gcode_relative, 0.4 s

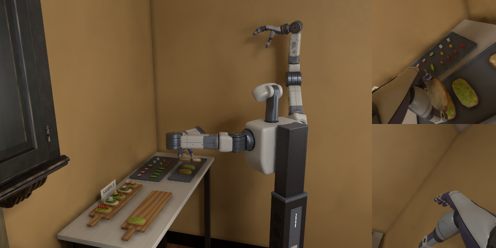R 376 -178 867, 58 37 -73, 63 36 69, 96, tips 15 -12 123, 21 106 124, 4 106 125, -13 107 122, -28 104 102. L 543 302 100, 1 0 -100, -74 -68 0, 58, tips 15 4 124, 15 -95 125, 6 -44 69, -10 -41 62, -22 -40 56. Base. Camera -1286 1208 871, 86 -44 -25, -45 -89 -2

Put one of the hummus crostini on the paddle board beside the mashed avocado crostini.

T2 G91 G1 X-74.1 Y81.6 Z-0.3 A0.3 B0.1 C0.5 S43.9
